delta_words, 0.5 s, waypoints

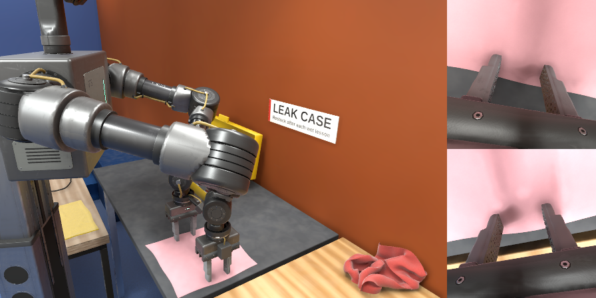R -10 613 699, 0 100 0, 85 0 52, 48. L -121 613 876, 0 100 0, -85 0 -53, 48. Base. Camera 1427, 0 34 94, 100 -1 0

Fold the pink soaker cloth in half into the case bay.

R down 2 close 5 L right 1 down 2 close 5 B500500500
